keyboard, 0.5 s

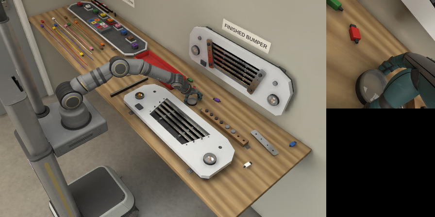R 162 1146 1225, 0 100 0, 91 0 41, 76, tips 13 -5 105, 20 84 105, 5 83 106. Base. Camera 1162, 0 70 71, 100 0 0

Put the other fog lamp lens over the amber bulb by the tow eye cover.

> w1 x10 thumb 0 5 0 index 0 -7 0 middle 0 -4 0
